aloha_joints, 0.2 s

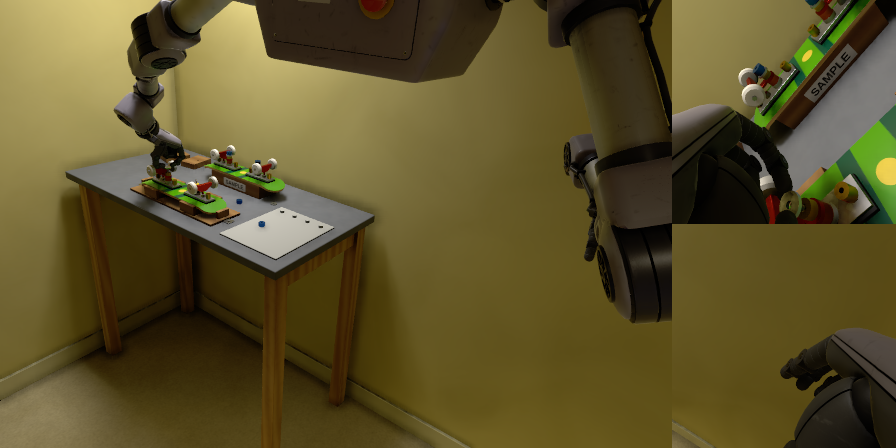R joints -36 30 139 9 -65 24, 306 -329 1006, 0 0 -100, 100 0 0, 96, tips 15 -12 123, 26 105 124, 5 106 125, -16 106 122, -40 102 103. L joints -11 61 35 130 -35 -95, 231 800 874, 6 25 -97, -100 1 -5, 6, tips 15 -30 109, 22 -58 110, 5 -44 68, -12 -41 61, -27 -39 54. Torso joints 764. Base. Camera -577 -342 1348, 76 49 -43, 57 -82 8
[-0.183, 1.066, 0.606, 2.268, -0.610, -1.663, 0.06, 0.015, -0.030, 0.109, 0.022, -0.058, 0.110, 0.005, -0.044, 0.068, -0.012, -0.041, 0.061, -0.027, -0.039, 0.054, -0.622, 0.517, 2.429, 0.164, -1.128, 0.426, 1.00, 0.015, -0.012, 0.123, 0.026, 0.105, 0.124, 0.005, 0.106, 0.125, -0.016, 0.106, 0.122, -0.040, 0.102, 0.103, 0.764, 0.000, 0.000, 0.000]

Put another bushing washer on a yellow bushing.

[-0.127, 1.049, 0.548, 2.240, -0.638, -1.689, 0.00, 0.015, -0.034, 0.108, 0.022, -0.054, 0.108, 0.005, -0.044, 0.068, -0.012, -0.041, 0.061, -0.027, -0.039, 0.053, -0.623, 0.518, 2.429, 0.164, -1.128, 0.427, 1.00, 0.015, -0.012, 0.123, 0.026, 0.105, 0.124, 0.005, 0.106, 0.125, -0.016, 0.106, 0.122, -0.040, 0.102, 0.103, 0.764, 0.000, 0.000, 0.000]
